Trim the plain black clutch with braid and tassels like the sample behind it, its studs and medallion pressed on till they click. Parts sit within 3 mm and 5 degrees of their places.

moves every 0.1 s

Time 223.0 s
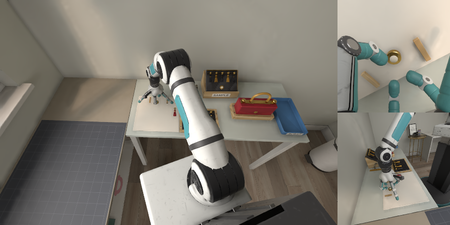C556 R479719426500600500505500600039t500473633i612464629m516522633r484523633l389464631e505588355

R501514500
R502515499
R501512499
R501510499
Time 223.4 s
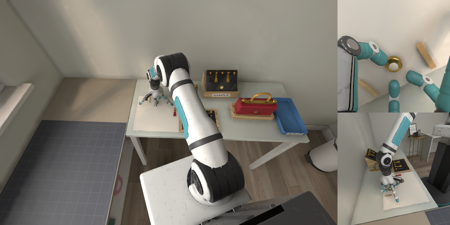C556 R479726426500600500505500600039t500473633i612464629m516522633r484523633l389464631e504593356

R501508499
R501505499
R501502499
R501500500
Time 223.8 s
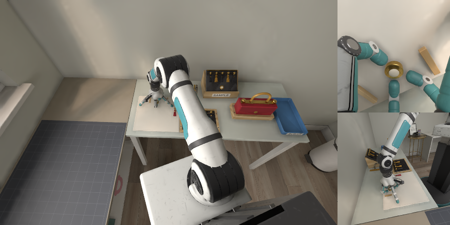C556 R479728426500600500505500600039t500473633i612464629m516522633r484523633l389464631e504595357

hold
hold
hold
Rt500504500m498497500r502497500l499500498
Rt500505500m497496500r502496500
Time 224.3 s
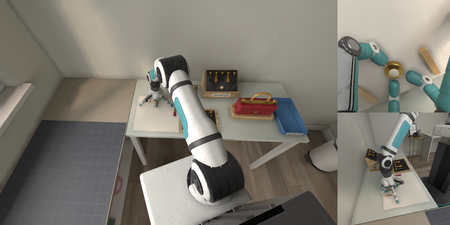C556 R479729426500600500505500600036t500475633i612464629m516521633r485522633l389464631e504595357

Rt500505500m497496500r502496500
Rt500504500m497496500r503496500
Rt500504500m497496500r503496500
Rt500504500m497496500r503496500
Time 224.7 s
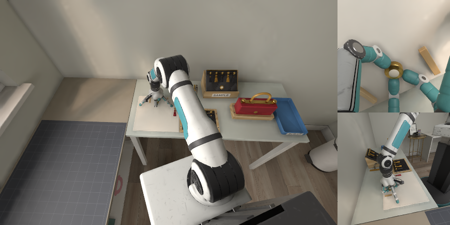C556 R479729426500600500505500600026t500480633i612464629m512517633r488517633l391465633e504595357

Rt500500499m500500499r503496500
Rt500501499i499500501m499499499r501499499l496499497
R501497499t500501498i497501503l498499498
R501493499i496501503r500500499l499499499
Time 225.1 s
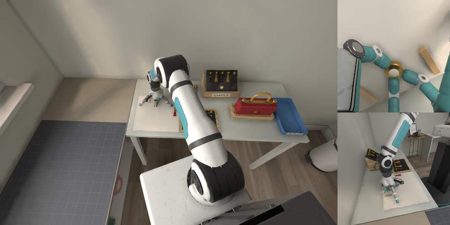C556 R479728426500600500505500600025t500479633i611464631m512517633r488516633l390464632e504595357

R504488497t500502499i495501504l501500501
R510484493i496501503r500499499l502501502
R519481487
R529482480
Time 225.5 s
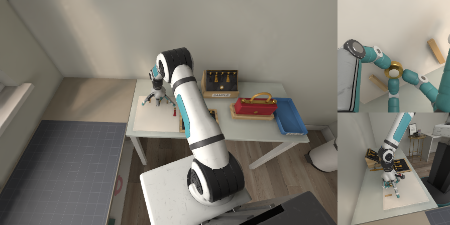C556 R485721422500600501504499600025t500480633i607465634m512517633r488517633l391465633e507586355

R539485473i499501502
R547488468
R552490465499500500500
R553491463i501500499
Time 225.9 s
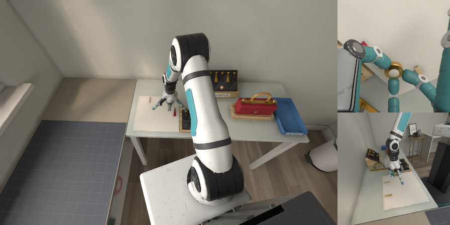C556 R505716408500600500505500600025t500480633i607466635m512517633r488517633l392465633e516572351

R553493463
R553494463
R553495463
R553496464
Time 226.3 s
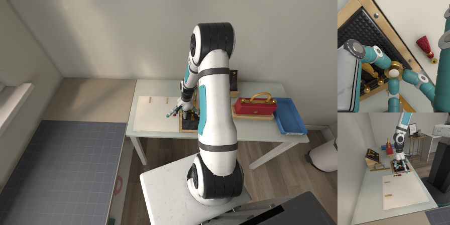C556 R528714392500600500504500600025t500480633i605466636m512517633r488517633l392465633e529562346

R549498466
R543499470
R536500475
R529501480
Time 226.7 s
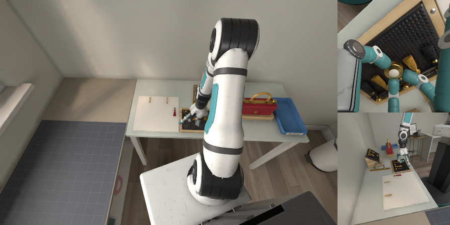C556 R546714380500600500504500600025t500480633i605466636m512517633r488517633l392465633e540557342

R520503485m500498498
R512503491
R506502495
hold
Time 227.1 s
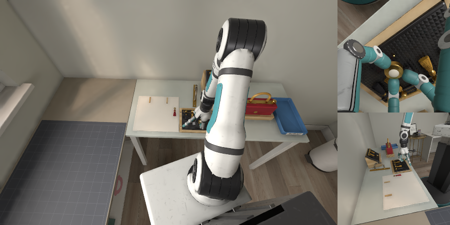C556 R550716377500600500504500600025t500480633i605466636m513516632r488516632l392465633e544557342

hold
hold
hold
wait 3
R500502499
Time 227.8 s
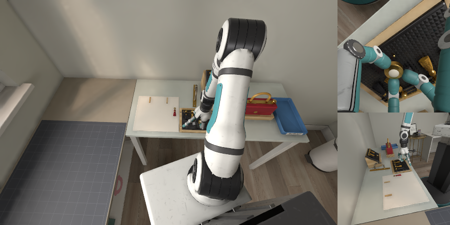C556 R550716377500600500504500600025t500480633i605466636m513516632r488516632l392465633e544557342

R500506499m499499500r501499499
R500511499
R500513500
R500513500
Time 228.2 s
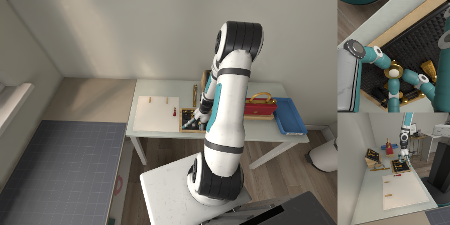C556 R550720376500600499504501600025t500480633i605466636m512517633r488517632l392465633e545561345

R500512500
R500510498
R500507499
R500504499
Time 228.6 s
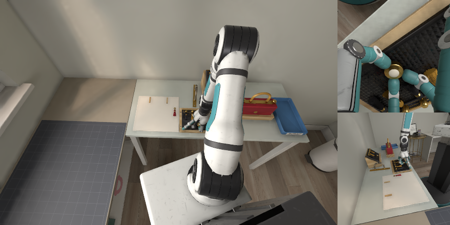C556 R550725377500600500504500600025t500480633i605466636m512517633r488517632l392465633e545565347

R500502499
hold
hold
Ri502499499r501500500
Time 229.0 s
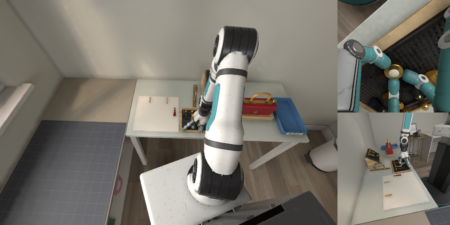C556 R550725376500600500504500600025t500480633i605466636m512517633r488517632l392465633e545565348

Rt500501500i501500499m500499500r501500500
R500499500t500499500i499500500m500501500r499500500
Rr499500500
Rt500499500i500500501m501501500r499501500
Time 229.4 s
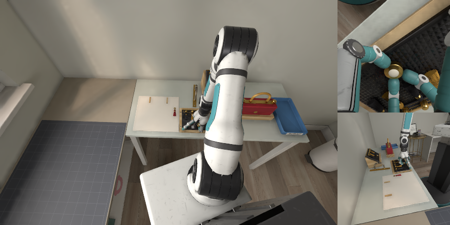C556 R550725377500600500504500600027t500479633i605466636m513517633r488517633l392465633e545565348

Rt500499500i501500500m501501500r499502500
Rt500498500m502502500
hold
Ri501500499m501501500l499500499
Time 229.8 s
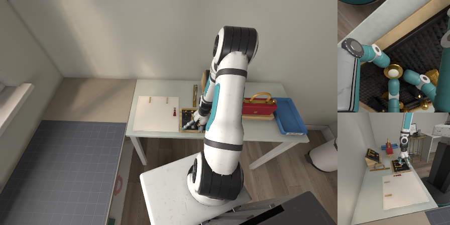C556 R550725377500600500504500600031t500477633i606466635m514519633r487519633l392465633e545565348

Ri502499498l498499498
hold
R501497499i502499499
R501494499i503499497
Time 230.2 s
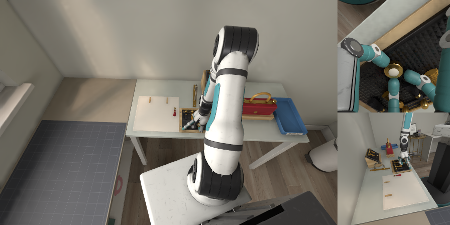C556 R550725377500600500504500600031t500476633i606466635m514519633r487519633l392465633e545565348

R500492499i504499496l497499497
R500491499i505498496r499501500l496499497
R500491499i505498496
R500492499l496499496
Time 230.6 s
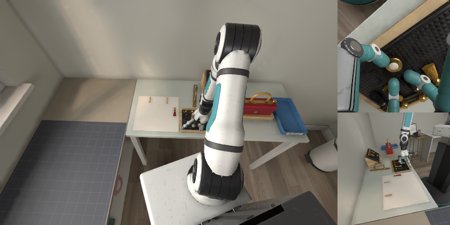C556 R550721377500600500504500600032t500476633i612463630m514519633r486519633l389464631e545562346

R500495499
hold
Ri501500499
hold
Rt500502500m499499500r501498500
Rt500505500m497496500r503496500
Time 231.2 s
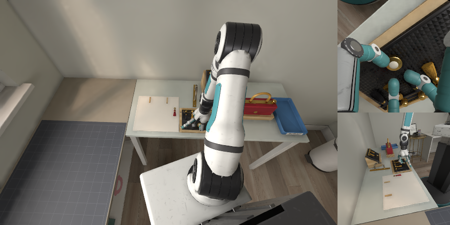C556 R550720377500600500504500600032t500477633i611464631m514519633r486519633l387464629e545561345

Rt500505500r503496500
Rt500505500m497496500r503496500
Rt500505500m497496500r503496500
Rt500505500m497496500r503496500
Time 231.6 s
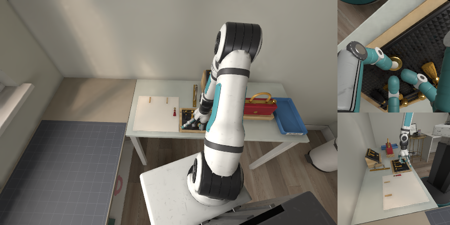C556 R550721377500600500504500600020t500483633i611464631m511515633r489515633l387464629e545561345

Rt500505500m497496500r503496500
Rt500505500m497496500r503496500
Rt500506500m497496500r503496500
Rt500506500m497496500r503496500
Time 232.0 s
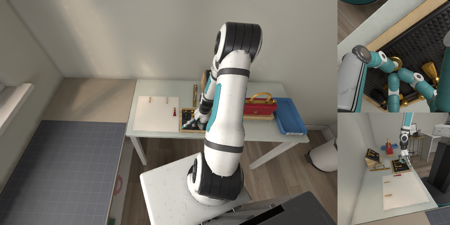C556 R550721377500600500504500600008t500490633i611464631m508510633r492510633l387464629e545561345

Rt500506499m496496499r503495499
Rm496495500r504495500
R500500499m495495501r505495501
R500504499t500502499i501500499m498499498r503498498l501500501
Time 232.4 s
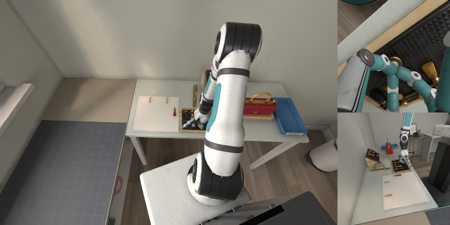C556 R550721377500600500504500600000t500494633i611464631m506506635r494506635l387464629e545561345

R500508499t500504498i499500501m496498496r504498496l504501504
R500508499i498501502r504498495l505502505
R500507498i497501502m496498497l506502505
R500510498i497501502l503501503
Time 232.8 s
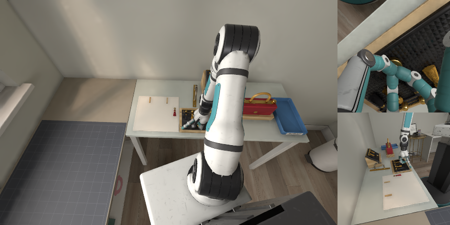C556 R550723377500600500504500600000t500495633i609465633m507506633r493506633l392465633e545563347

R500512498l502500502
R500512497i495501503r504498499l503501502
Ri495501504l501500501
hold
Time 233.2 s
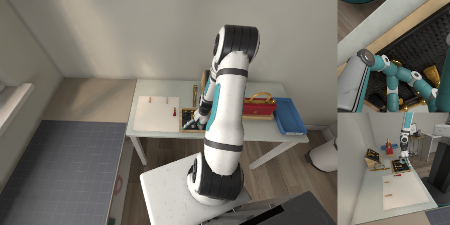C556 R550724378500600501504499600000t500495631i604466636m507506632r493506632l397466637e545564348

hold
R500504498t500502500i500501500m497499500r503499500l497499498
R500497498t500496501i505499496m499503501r500503501l496499496
R500492498500499500500t500489500i509497493m503507500r497507500
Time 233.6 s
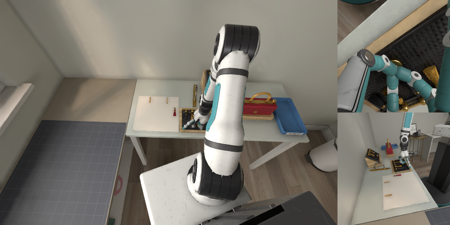C556 R550723377500600500504500600000t500494632i603467637m507506633r493507633l394466635e545563346

R501486498500497500500t500488500i510497492m504508500r496508500l496499496
R502479498500495500500
R502475498500494500500
R501479499500495500500
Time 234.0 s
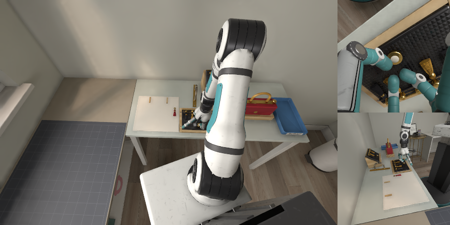C556 R550715376500600500498500600019t500483632i612464630m510514633r490514633l394466636e544557341

R501487499500497500500
R501494499
hold
hold
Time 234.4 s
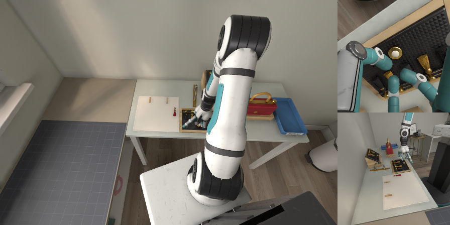C556 R551712376500600500495500600020t500482632i613464629m511514633r489514633l394466636e544554339

R501494499500497500500t500498500m501501500r499501500
R502488499500493500500t500495500m503504500r497504500
R504480498500488500500t500492500m505507500r495507500
R505474498500483501500t500490500m506509500r494509500
